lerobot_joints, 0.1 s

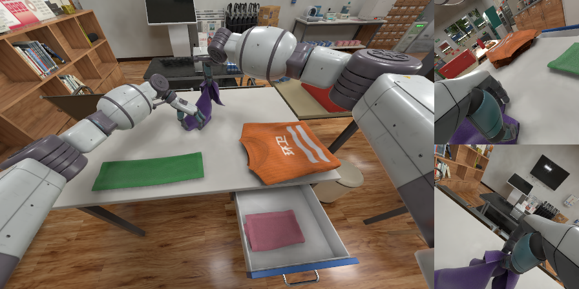R joints 119 26 -90 75 55 -55 50, 990 -38 990, 17 3 -98, 97 16 17, 1, tips 21 46 154, 29 68 155, 5 67 155. L joints 95 28 -65 66 107 -77 -73, 823 64 827, -3 -12 -99, 19 97 -12, 53, tips 21 -21 153, 30 -94 154, 6 -94 155. Torso joints 401. Base. Head -6 49. Camera 225 -8 1349, 66 -6 -75, -10 -100 0
{"right_j1.pos": 118.6, "right_j2.pos": 26.2, "right_j3.pos": -89.5, "right_j4.pos": 74.7, "right_j5.pos": 54.8, "right_j6.pos": -54.8, "right_j7.pos": 50.1, "right_grip.pos": 1, "right_thumb_x.pos": 21.3, "right_thumb_y.pos": 46.2, "right_thumb_z.pos": 154.1, "right_index_x.pos": 29.1, "right_index_y.pos": 68.3, "right_index_z.pos": 154.9, "right_middle_x.pos": 5.3, "right_middle_y.pos": 67.3, "right_middle_z.pos": 155.4, "left_j1.pos": 95.2, "left_j2.pos": 28.0, "left_j3.pos": -65.1, "left_j4.pos": 65.6, "left_j5.pos": 106.9, "left_j6.pos": -77.2, "left_j7.pos": -72.7, "left_grip.pos": 44, "left_thumb_x.pos": 21.4, "left_thumb_y.pos": -21.2, "left_thumb_z.pos": 153.1, "left_index_x.pos": 29.6, "left_index_y.pos": -94.0, "left_index_z.pos": 154.5, "left_middle_x.pos": 6.3, "left_middle_y.pos": -94.2, "left_middle_z.pos": 154.5, "t1.pos": 401.4, "forward.pos": 0.0, "left.pos": 0.0, "turn_left.pos": 0.0, "pan.pos": -5.6, "tilt.pos": 48.8}

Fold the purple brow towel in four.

{"right_j1.pos": 118.6, "right_j2.pos": 26.2, "right_j3.pos": -89.5, "right_j4.pos": 74.5, "right_j5.pos": 54.9, "right_j6.pos": -54.9, "right_j7.pos": 50.0, "right_grip.pos": 0, "right_thumb_x.pos": 24.9, "right_thumb_y.pos": 77.4, "right_thumb_z.pos": 141.5, "right_index_x.pos": 28.8, "right_index_y.pos": 50.3, "right_index_z.pos": 147.3, "right_middle_x.pos": 6.5, "right_middle_y.pos": 55.5, "right_middle_z.pos": 149.6, "left_j1.pos": 94.1, "left_j2.pos": 29.3, "left_j3.pos": -64.6, "left_j4.pos": 67.8, "left_j5.pos": 105.8, "left_j6.pos": -73.4, "left_j7.pos": -68.3, "left_grip.pos": 45, "left_thumb_x.pos": 22.8, "left_thumb_y.pos": -19.3, "left_thumb_z.pos": 153.3, "left_index_x.pos": 29.8, "left_index_y.pos": -94.8, "left_index_z.pos": 154.7, "left_middle_x.pos": 6.3, "left_middle_y.pos": -94.3, "left_middle_z.pos": 154.5, "t1.pos": 401.3, "forward.pos": -0.2, "left.pos": 0.0, "turn_left.pos": 0.0, "pan.pos": -5.7, "tilt.pos": 48.8}
